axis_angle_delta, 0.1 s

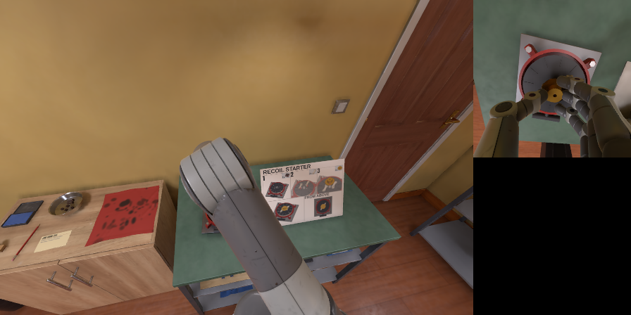R 515 318 93, 0 0 -100, 37 -93 0, 24, tips 0 -20 174, 30 17 175, 0 27 178, -30 17 175. Base. Camera 23 169 850, 74 10 -66, 14 -99 0

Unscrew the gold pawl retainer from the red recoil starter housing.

position: 0.0 -0.1 0.1; rotation: 0.02 0.00 1.00 26.5; gripper: 0.9; thumb: 0.0 1.1 -0.4; index: 0.0 -0.2 0.0; middle: 0.0 -1.4 -0.3; ring: 0.0 -0.2 0.0
base: 0.0 0.0 0.0
